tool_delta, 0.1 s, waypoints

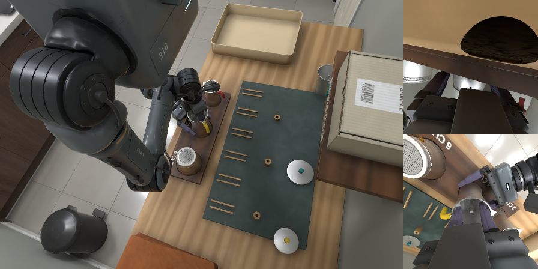R -123 833 501, 0 100 1, -52 -1 85, 40. L -124 922 504, 74 28 -61, 64 0 77, 94. Base. Camera 970, -12 89 44, 99 13 0

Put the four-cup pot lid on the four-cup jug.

R499501491500500500499 L500500494498500500500 B500501500
